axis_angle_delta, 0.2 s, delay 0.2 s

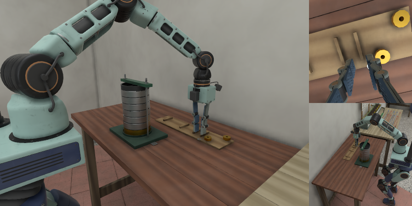R 581 -85 48, 1 0 -100, -1 -100 0, 26. Base. Camera -24 -561 373, 59 76 -27, 79 -62 -2

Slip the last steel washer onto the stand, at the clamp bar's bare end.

position: -3.1 -1.4 0.2; rotation: 0.24 0.85 -0.47 0.1
base: 0.0 0.0 0.0
